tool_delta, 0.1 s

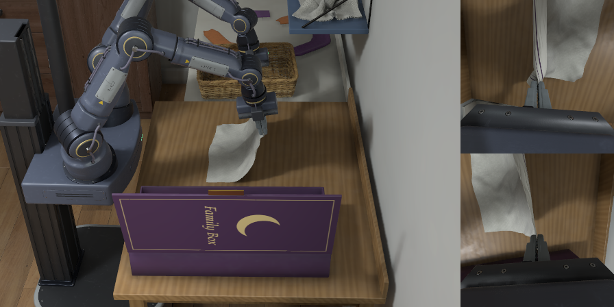R 72 1189 1641, 18 98 13, 98 -17 -3, 2. L 60 1217 1918, 16 98 -15, -99 17 3, 2. Base. Camera 1382, -1 61 79, 100 2 0

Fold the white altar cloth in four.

R500496507500500500499 L498496507499499500500
